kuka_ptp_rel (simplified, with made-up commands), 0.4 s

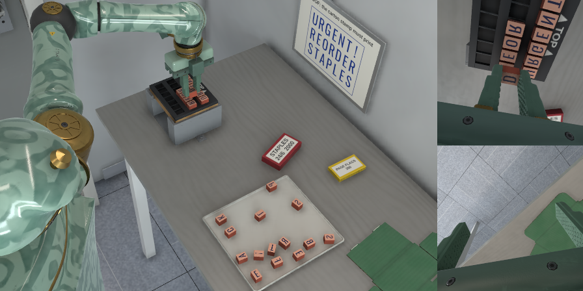R joints 122 48 -101 107 -110 112 -159, 467 -227 262, 0 0 -100, 0 100 0, 110. L joints 79 110 -80 97 126 -95 -42, 279 634 145, 1 -2 -100, 84 54 0, 21. Torso joints 289. Base. Camera 365 -373 1066, -1 66 -75, 100 2 0

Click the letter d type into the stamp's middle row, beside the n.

L: PTP_REL {A1 0.73, A2 1.57, A3 -4.87, A4 -9.03, A5 0.73, A6 3.54, A7 -12.81}
L: GRIP(0.0)
